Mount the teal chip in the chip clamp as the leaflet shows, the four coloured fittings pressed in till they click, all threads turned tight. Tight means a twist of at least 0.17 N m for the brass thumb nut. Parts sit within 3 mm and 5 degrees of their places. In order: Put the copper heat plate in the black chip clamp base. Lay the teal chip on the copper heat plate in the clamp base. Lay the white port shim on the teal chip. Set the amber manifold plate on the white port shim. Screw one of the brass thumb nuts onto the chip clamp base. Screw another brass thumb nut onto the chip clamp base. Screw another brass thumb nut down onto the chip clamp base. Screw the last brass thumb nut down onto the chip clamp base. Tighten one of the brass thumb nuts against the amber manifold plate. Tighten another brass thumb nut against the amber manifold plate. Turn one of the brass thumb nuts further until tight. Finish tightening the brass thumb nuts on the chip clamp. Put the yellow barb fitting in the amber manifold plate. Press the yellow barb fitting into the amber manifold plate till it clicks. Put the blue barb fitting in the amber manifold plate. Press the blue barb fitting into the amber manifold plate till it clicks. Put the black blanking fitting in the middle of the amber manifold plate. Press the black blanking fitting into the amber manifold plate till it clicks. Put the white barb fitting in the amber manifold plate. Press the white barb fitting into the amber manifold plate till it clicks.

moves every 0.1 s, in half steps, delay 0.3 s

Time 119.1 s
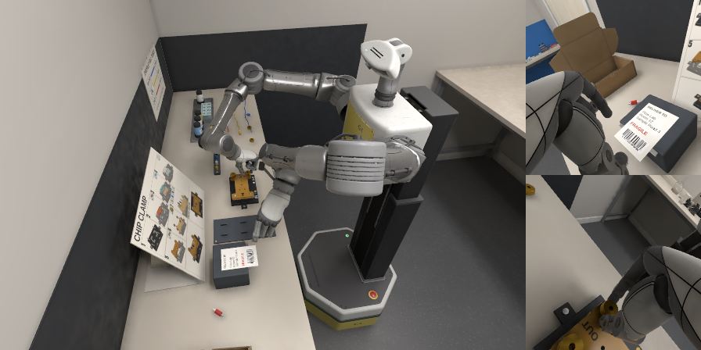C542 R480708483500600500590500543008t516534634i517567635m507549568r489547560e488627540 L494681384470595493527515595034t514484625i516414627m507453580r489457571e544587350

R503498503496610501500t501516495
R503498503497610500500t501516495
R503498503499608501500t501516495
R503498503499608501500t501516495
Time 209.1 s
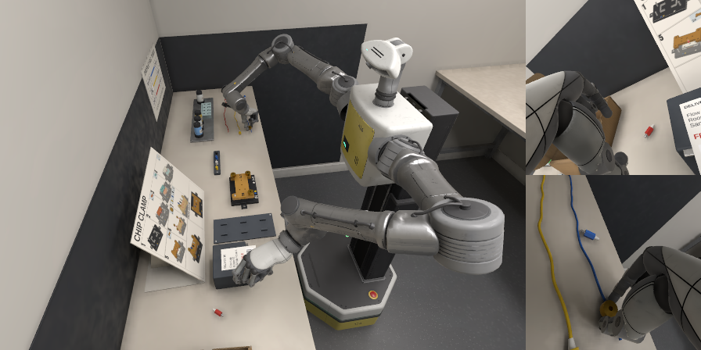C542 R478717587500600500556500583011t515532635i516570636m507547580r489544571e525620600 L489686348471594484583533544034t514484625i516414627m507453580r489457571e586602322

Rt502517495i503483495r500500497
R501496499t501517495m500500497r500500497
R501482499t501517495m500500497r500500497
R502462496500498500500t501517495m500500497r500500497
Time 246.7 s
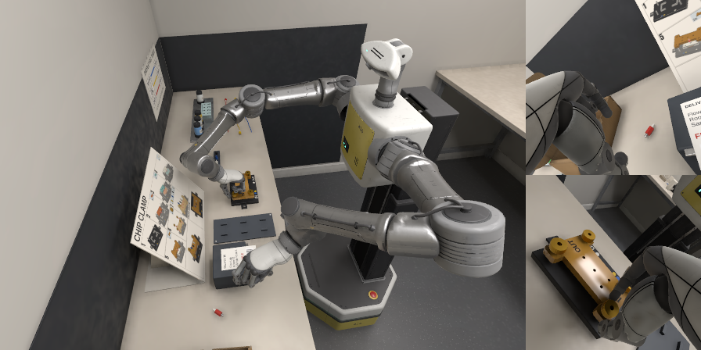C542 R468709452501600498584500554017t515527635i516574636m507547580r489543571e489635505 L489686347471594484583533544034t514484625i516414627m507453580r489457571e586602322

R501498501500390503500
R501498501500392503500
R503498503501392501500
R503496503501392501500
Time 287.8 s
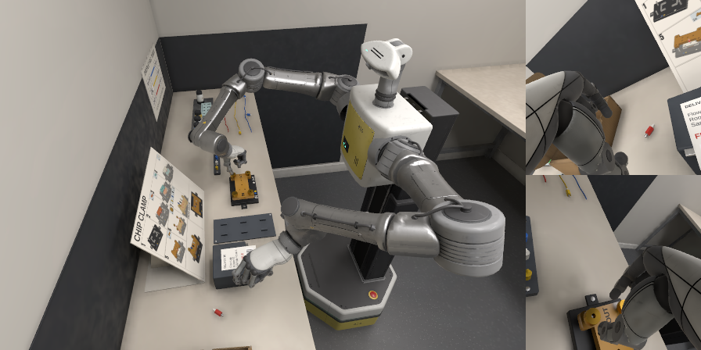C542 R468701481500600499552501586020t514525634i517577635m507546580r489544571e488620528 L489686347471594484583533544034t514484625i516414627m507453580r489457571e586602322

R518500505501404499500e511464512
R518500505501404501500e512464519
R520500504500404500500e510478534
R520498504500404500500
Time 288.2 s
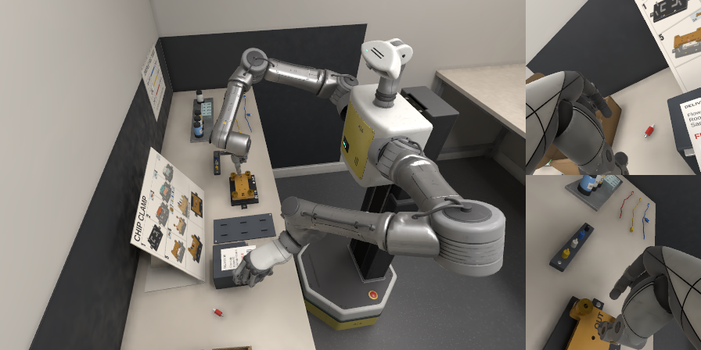C542 R471701482500600499484501599020t514525634i517577635m507546580r489544571e491609528 L489686347471594484583533544034t514484625i516414627m507453580r489457571e586602322

R518500505500404500500
R518498505499404501500
R520500506500404500500
R520500506500406500500
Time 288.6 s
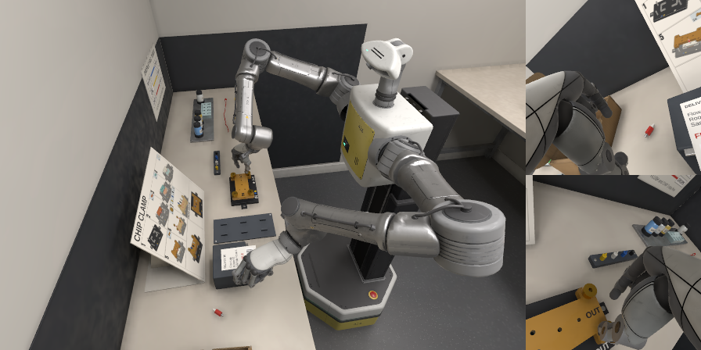C542 R474702482500600500430500572020t514525634i517577635m507546580r489544571e493603535 L489686347471594484583533544034t514484625i516414627m507453580r489457571e586602322

R518500505500412500500e528486575
R515502505497424500500e527490567
R510512505497446500500
R507526504499466499500
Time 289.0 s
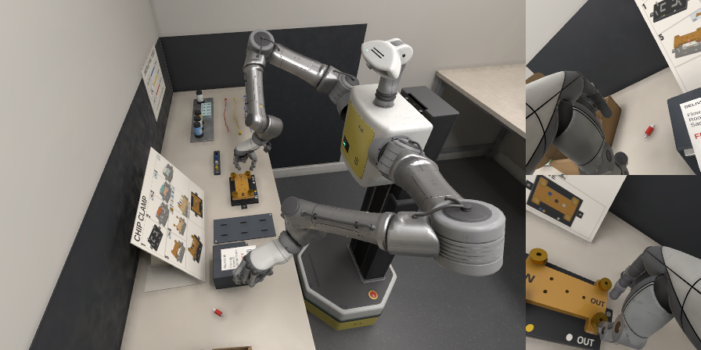C542 R478702483500600501400500502020t514525634i517577635m507546580r489544571e497599549 L489686347471594484583533544034t514484625i516414627m507453580r489457571e586602322

R503532503499484499500
R501528501
R501514501
R501504501
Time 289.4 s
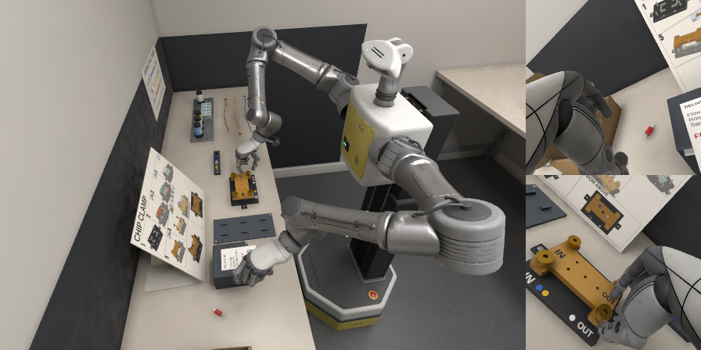C542 R480705483500600501406500466020t514525634i517577635m507546580r489544571e501599559 L489686347471594484583533544034t514484625i516414627m507453580r489457571e586602322

hold
hold
Ri500499500
Rt501503500i500496500
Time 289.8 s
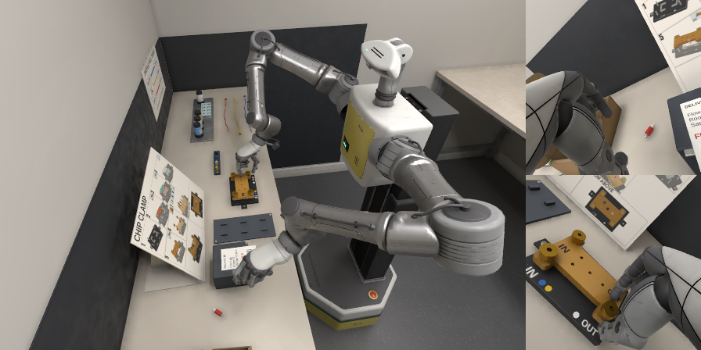C542 R480708483500600500406500466020t514525634i517577635m507546580r489544571e500602559 L489686347471594484583533544034t514484625i516414627m507453580r489457571e586602322

hold
Rt501504500i500495500
Ri500495500
Rt501503500i500495500
Ri500495500
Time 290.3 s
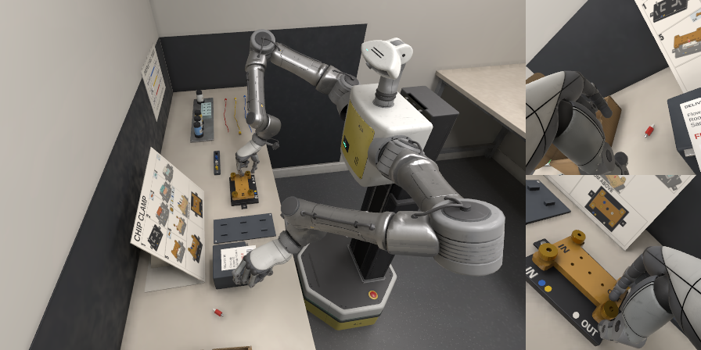C542 R480708483500600500406500466016t515528634i517573635m507546580r489544571e500602559 L489686347471594484583533544034t514484625i516414627m507453580r489457571e586602322

Rt500503500i500495500
Rt500503501i499499500
hold
Rt501509497i502488496
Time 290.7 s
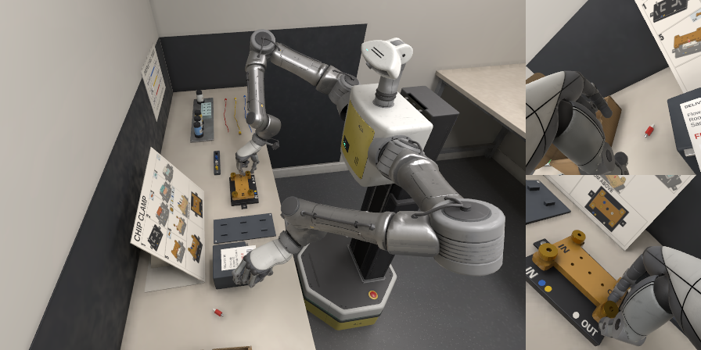C542 R480708483500600500406500466011t515531634i517568636m507547580r489544571e500602559 L489686347471594484583533544034t514484625i516414627m507453580r489457571e586602322

Rt503531487i506466485m500500497r500500498
Rt507548472i512450468r500500497
Rt508552466i512448461m500500496r500500497
R504498502500502500500t508553466i512448461m500500497r500500497
R500498503500510500500t508551468i513446461m500500497r500500497
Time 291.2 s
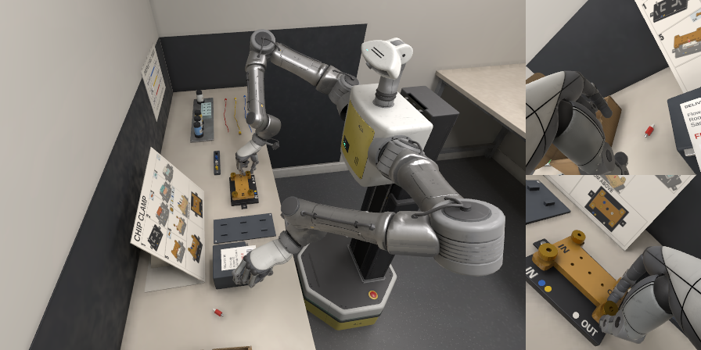C542 R480708483500600500406500466007t516534634i517566635m507547579r489544571e500602559 L489686347471594484583533544034t514484625i516414627m507453580r489457571e586602322

R497496503500522500500t507548469i513444461m500500497r500500497
R496496501500542500500t507547470m500500497r500501497
R496496501500560500500t507547469m500500497r500501497
R497496503501570501500t507547469m500500497r500501497e475514438
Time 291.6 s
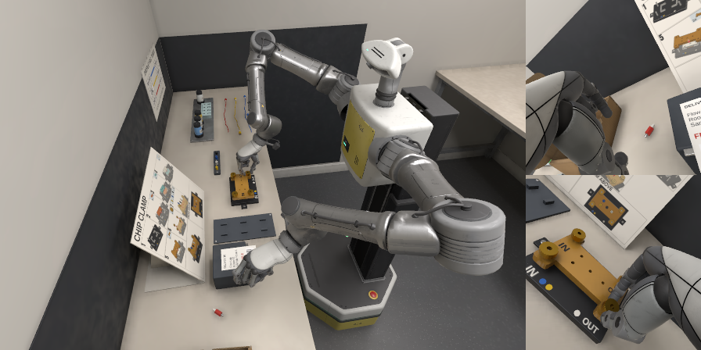C542 R481709483500600500405500469004t517538632i517569635m507547575r489544566e499603558 L489686347470594484583533544034t514484625i516414627m507453580r489457571e586602322

R497498503501572501500t507548469m500500497r500501497
R497496503501572501500t507547470m500501497
R497496503500572500500t506547470r500501499
R497496506500572500500t506547469r500501499
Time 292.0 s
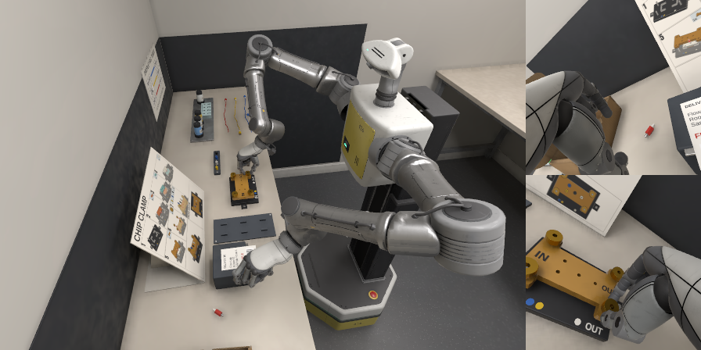C542 R481709483500600500400501505004t517538633i517569635m507547571r489545563e495605550 L489686347471594484583533544034t514484625i516414627m507453580r489457571e586602322

R497496506500572500500t506548469m500501499e487520454
R498496504501572501500t506548469
R498496504501572501500t506548469
R498496507500572500500t506547469i513444460
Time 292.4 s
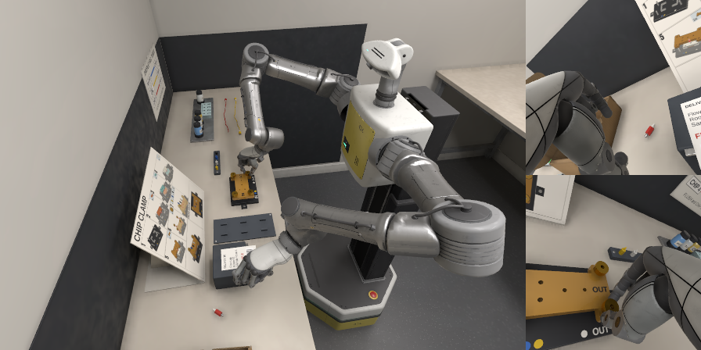C542 R481709483500600499415501553005t517537633i517569635m507548568r489546560e492610539 L489686347471594484583533544034t514484625i516414627m507453580r489457571e586602322

R498496507499574499500t506547469
R500496506500572500500t506548470
R500496506500568500500t506548469i513444461
R501496507500544500500t506548469
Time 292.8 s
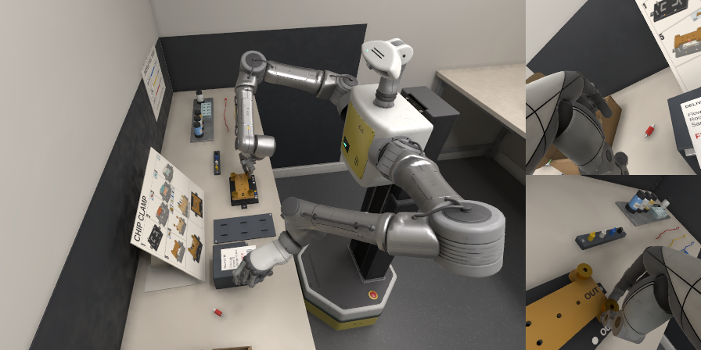C542 R481709482499600500446500584005t517538633i517569635m507549568r489547560e489615532 L489686347471594484583533544034t514484625i516414627m507453580r489457571e586602322

Rt506548470
Rt506548470
Rt506548470
R501496507500502500500t506548470
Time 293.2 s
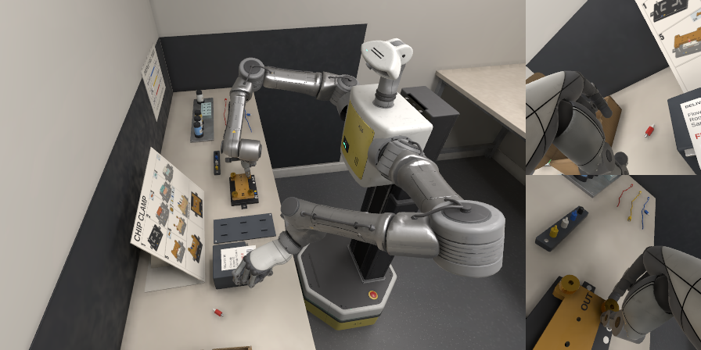C542 R480709482500600500493500600005t517537633i517569634m507549568r489547560e488620531 L489686347471594484583533544034t514484625i516414627m507453580r489457571e586602322

R501496507500510500500t506548470
R501496507500522500500t506548470
R501496507500544500500t506548470
R501496507500562500500t506548470
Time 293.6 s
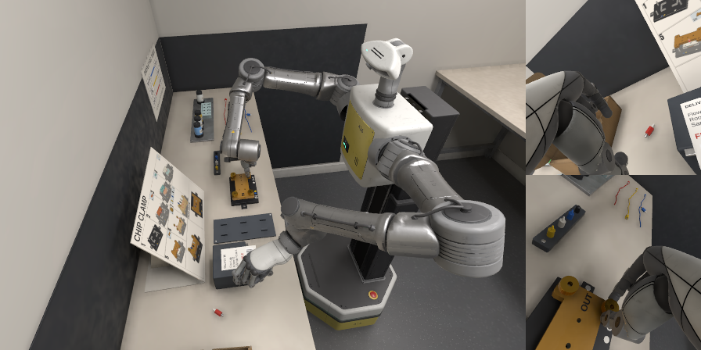C542 R480709482500600500495500600005t517537633i517569634m507549568r489547560e488620531 L489686347471594484583533544034t514484625i516414627m507453580r489457571e586602322

R501496507500572500500t506548470
R504496507500574500500t506547470e498522513
R504496507500572500500t506548470
R504496507500568500500t506548470
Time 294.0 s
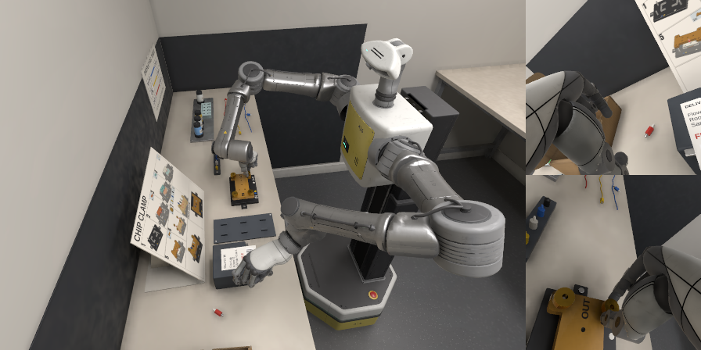C542 R480709482500600500528500596005t517538633i517569634m507549568r489547560e488623531 L489686347471594484583533544034t514484625i516414627m507453580r489457571e586602322

R504496507499544499500t506548470
R505496506499520499500t505548469
R505496506t505548469
Rt505548470
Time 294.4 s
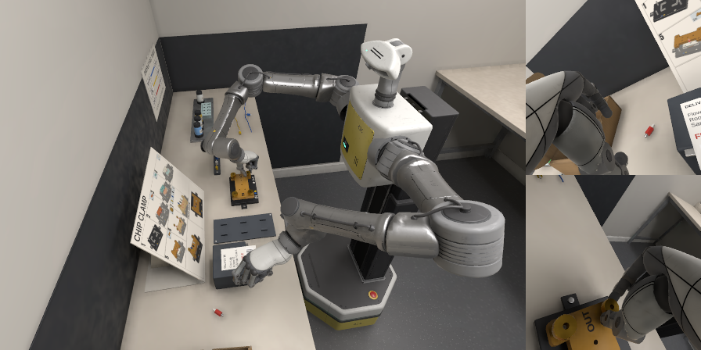C542 R480709482500600500570500572005t517537633i517568634m507549568r489547560e487628535 L489686347471594484583533544034t514484625i516414627m507453580r489457571e586602322

Rt505548470
R505496506500510500500t505548469
R505496506500522500500t505548469
R505496506500540500500t505548469
R505496506500556500500t505548469
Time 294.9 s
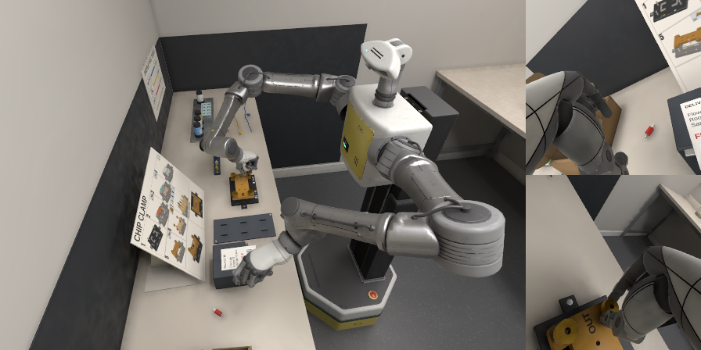C542 R480709482500600500572500569005t517537633i517568634m507549568r489547560e488629536 L489686347471594484583533544034t514484625i516414627m507453580r489457571e586602322

R505496506500564500500t505548469
R505496506499566501500t505548469
R505496506499566501500t505548469i512444461
R507496504499562499500t505548469
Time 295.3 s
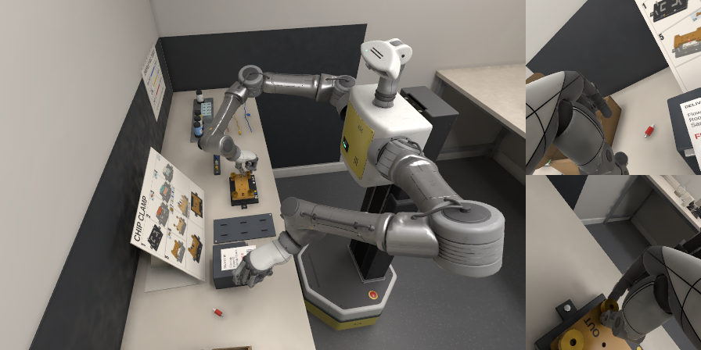C542 R480709483500600500587500549005t517537633i517568634m507549568r489547560e488631540 L489686347471594484583533544034t514484625i516414627m507453580r489457571e586602322

R506496503499542499500t505548469
Rt505548469
Rt505548469
Rt505548469
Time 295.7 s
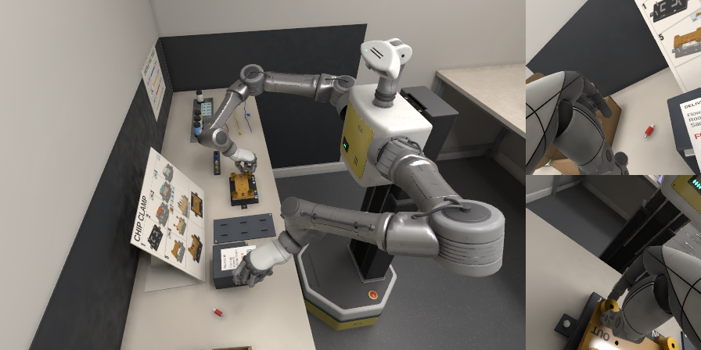C542 R480709483500600500600500507006t516537633i518568634m507549568r489547560e490633549 L489686347471594484583533544034t514484625i516414627m507453580r489457571e586602322

R506496503500504500500t505548469
R507496504500512500500t505548469
R507496504500522500500t505548469
R507496504500530500500t505548469
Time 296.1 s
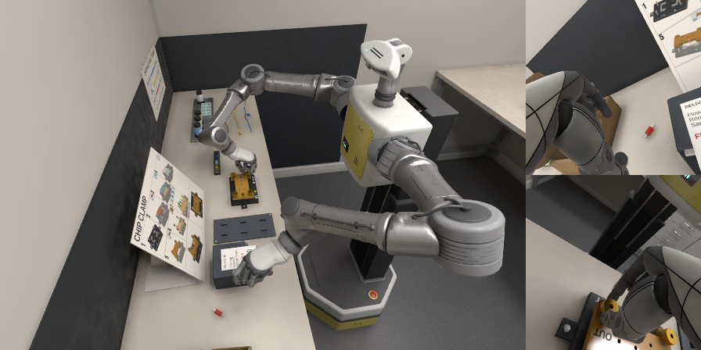C542 R480709483500600500600500501005t516537633i518568634m507549568r489547560e490634551 L489686347471594484583533544034t514484625i516414627m507453580r489457571e586602322

R506496503500532500500t505548469
R506496503499524499500t505548469
Rt505548469
Rt506548469
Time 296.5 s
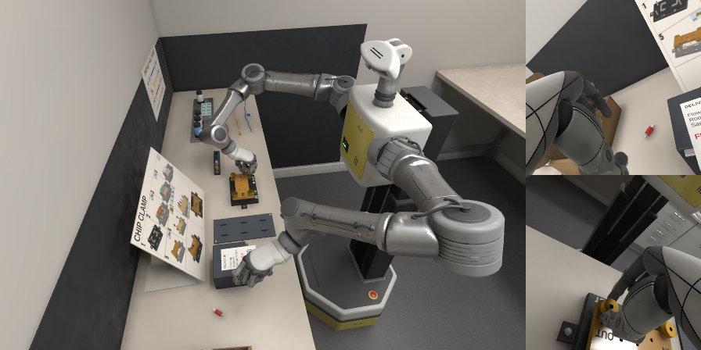C542 R480709483500600500599500489006t516537633i518568634m507549568r489547560e491634553 L489686347471594484583533544034t514484625i516414627m507453580r489457571e586602322

Rt506548469
R506496503499504501500t506548469
R506496503499512501500t506548469
R506496503500522500500t506548469
R506496503500530500500t506548469e508496520
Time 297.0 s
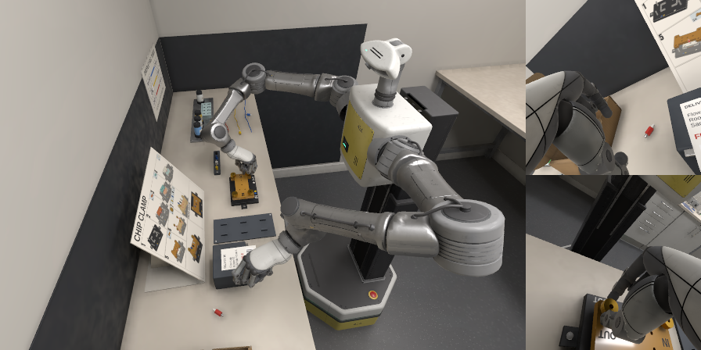C542 R480709483501600500598500480006t516537633i518569634m507549568r489547560e491634555 L489686347471594484583533544034t514484625i516414627m507453580r489457571e586602322

R506496503500534500500t506548469
R506496503500524500500t506548469
Rt506548469
Rt506548469
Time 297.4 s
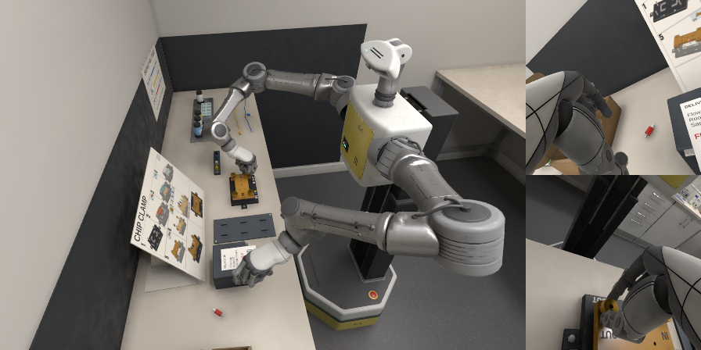C542 R480709483500600500595500469006t516537633i518569634m507549568r489547560e492634558 L489686347471594484583533544034t514484625i516414627m507453580r489457571e586602322

Rt506548469
R507496502500506500500t506548469
R507496502500514500500t506548469
R506496503500524500500t506549469
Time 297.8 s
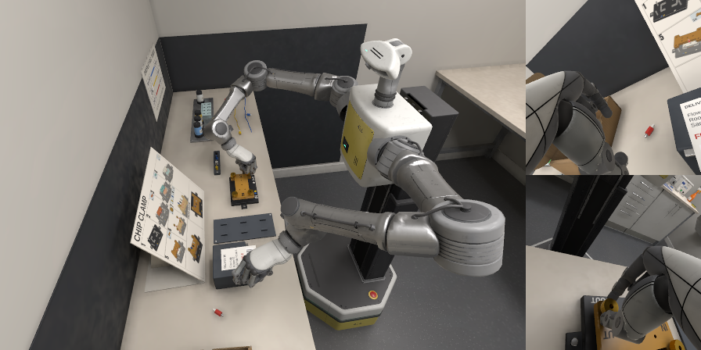C542 R480709483500600500592500461006t516537633i518569635m507549568r489547560e493633560 L489686347471594484583533544034t514484625i516414627m507453580r489457571e586602322

R506496503499532501500t506549469
R507496502499534501500t506548469
R507496502499524499500t506548469
Rt506549469
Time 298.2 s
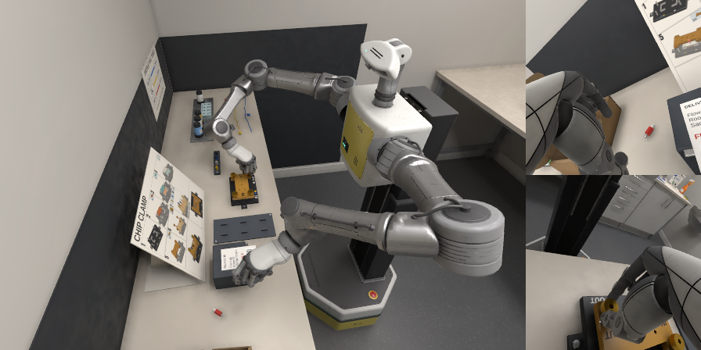C542 R480709483500600500589500454006t516537633i519569635m507549568r489547560e494633562 L489686347471594484583533544034t514484625i516414627m507453580r489457571e586602322

R506496500t506549468
Rt506548469
R503496494499504501500t506547469
R500496492499512501500t505545471
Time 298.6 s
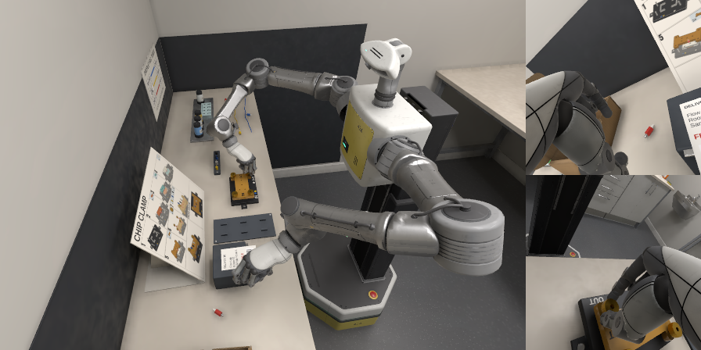C542 R480709484501600500581500442006t516537633i518569635m507549568r489547560e495633566 L489686348471594484583533544034t514484625i516414627m507453580r489457571e586602322

R500496492500522503500t505545471
R500496492501540501500t505545471
R500496492500556500500t505545471
R500496492499564501500t505545471
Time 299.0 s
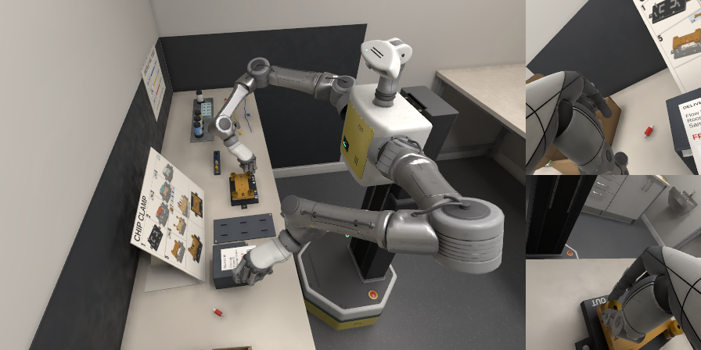C542 R480709484501600500579499439003t517540632i517568634m507549568r489547560e496633567 L489686348471594484583533544034t514484625i516414627m507453580r489457571e586602322

R497496491497562503500t505545471
R493494490497542503500t507546469i510447463
R484490485497520503500t505538473i509457468
R482490484t505537474i509457468
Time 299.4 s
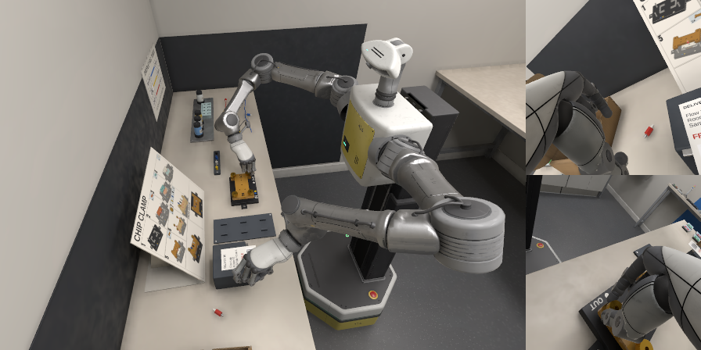C542 R482709485501600501550501413000t518545630i519563633m507549568r489547560e500631575 L489686348470594484583534544034t514484625i516414627m507453580r489457571e586602322

Rt498491505i497511504m500498513r500497511
Rt497485505m500498509r500498508
R485492490t497484504i497517504r500499506
R490492495t497483501i496524503m500501504r500500504
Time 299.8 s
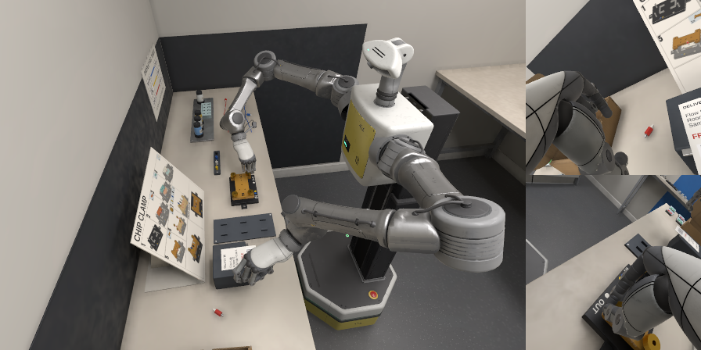C542 R483709485501600500538500408000t518547630i520556632m507549568r489546560e503630578 L489686348470594484583534544034t514484625i516414627m507453580r489457571e585602322

R493494498t498490500i495528503
R497494497t499495500i495529503
R506498500t500499500i497510500
Ri500495500
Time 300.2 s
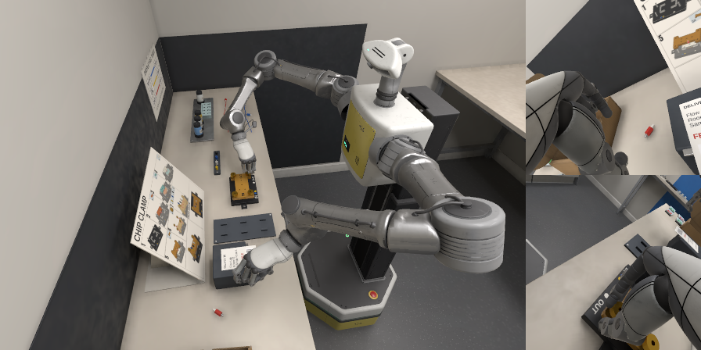C542 R482709485500600500538500407013t515527634i519566634m507547579r489544570e503630579 L489686348471594484583534544034t514484625i516414627m507453580r489457571e585602322

Ri501490500
Ri502492500
R500496500
R497490497
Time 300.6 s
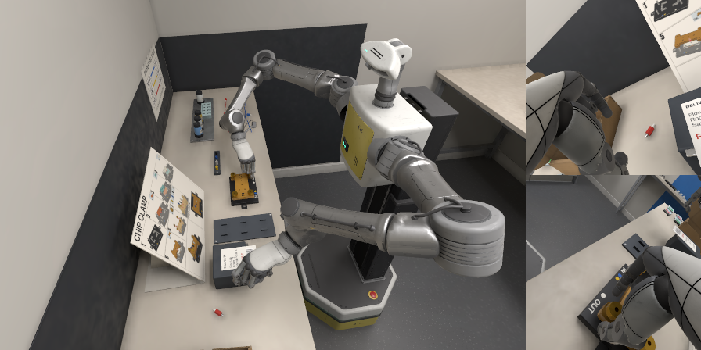C542 R482708485500600500537500407024t514525634i515582636m507547580r489544572e503629579 L489686347471594484583533545034t514484625i516414627m507453580r489457571e586602322

R495482494i500499500
R493478493
R495474494
R496476496
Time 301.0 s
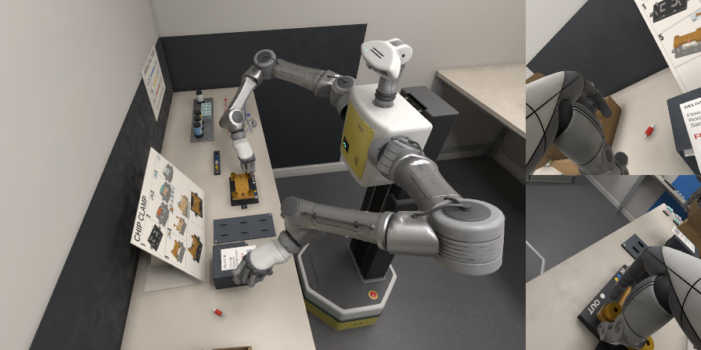C542 R482707484500600500537500407021t514525634i517577636m507547580r489544572e504629580 L489686347471594484583533544034t514484625i516414627m507453580r489457571e586602322

R499484499
hold
hold
hold
